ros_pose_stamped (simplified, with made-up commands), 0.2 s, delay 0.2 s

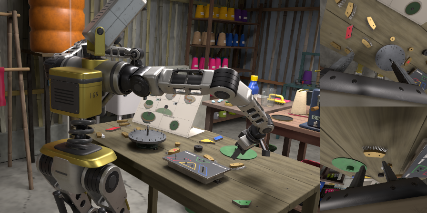R 340 -524 61, 36 47 -81, -91 37 -18, 48. L 397 41 223, 0 0 -100, 0 -100 0, 110. Base. Camera -916 -807 534, 86 46 -22, 48 -87 6
right_pose: {position: {x: 0.3401, y: -0.5237, z: 0.0614}, orientation: {x: -0.553, y: 0.774, z: 0.091, w: 0.295}}
right_gripper: {position: 0.0480}
left_pose: {position: {x: 0.3966, y: 0.0406, z: 0.2235}, orientation: {x: 1.000, y: 0.000, z: 0.000, w: 0.000}}
left_gripper: {position: 0.1100}
base: {forward: 0.0000, left: 0.0000, turn_left: 0.000}

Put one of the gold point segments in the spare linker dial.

right_pose: {position: {x: 0.3411, y: -0.5228, z: 0.0688}, orientation: {x: -0.741, y: 0.643, z: 0.014, w: 0.194}}
left_pose: {position: {x: 0.3917, y: 0.0814, z: 0.1406}, orientation: {x: 1.000, y: 0.000, z: 0.000, w: 0.000}}
base: {forward: -0.0001, left: 0.0000, turn_left: 0.000}
